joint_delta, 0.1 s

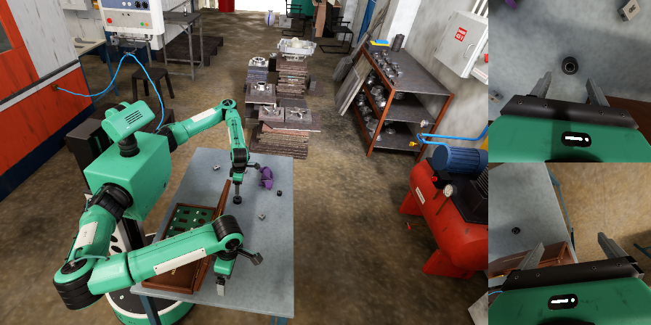R joints 127 53 -113 92 -68 97 -145, 591 -363 1079, 0 0 -100, 0 -100 0, 110. L joints 105 54 -107 123 95 -82 75, 473 230 887, -1 0 -100, 12 -99 -1, 70. Torso joints 529. Base. Camera 728 -819 1899, -17 77 -62, 97 24 4

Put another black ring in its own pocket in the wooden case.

L467498483502459528509500 B500500500
